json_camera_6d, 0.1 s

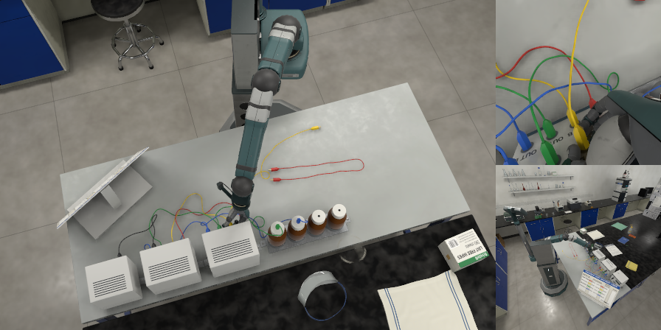R -69 241 1918, -52 81 27, 58 10 81, 10, tips 18 29 106, 18 65 108, 7 44 73. Base. Camera 1943, -3 -41 -91
{"arm": {"position": [-0.069, 0.241, 1.918], "rotation": [-0.626, -0.580, 0.522, 0.580, 0.102, 0.809], "gripper": 0.010, "thumb": [0.018, 0.029, 0.106], "index": [0.018, 0.065, 0.108], "middle": [0.007, 0.044, 0.073]}, "base": [0.000, 0.000, 0.000]}

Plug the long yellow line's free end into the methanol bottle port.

{"arm": {"position": [-0.065, 0.235, 1.915], "rotation": [-0.626, -0.579, 0.523, 0.581, 0.101, 0.808], "gripper": 0.013, "thumb": [0.018, 0.027, 0.106], "index": [0.018, 0.067, 0.108], "middle": [0.007, 0.044, 0.074]}, "base": [0.000, 0.000, 0.000]}
